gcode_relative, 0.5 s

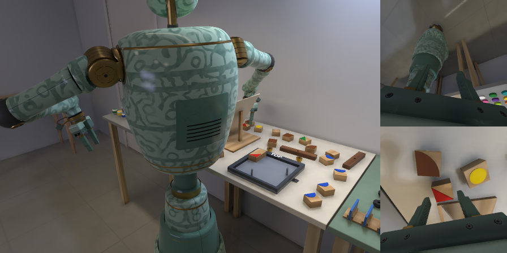R 362 -578 52, -6 14 -99, -94 -35 1, 58. L 308 305 142, -17 -30 -94, 87 -50 0, 58. Base. Camera -792 339 628, 84 -39 -38, -44 -90 -4

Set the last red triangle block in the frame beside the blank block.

T1 G91 G1 X0.5 Y-0.1 Z-9.0 A-0.3 B-0.3 C0.1 S57.9
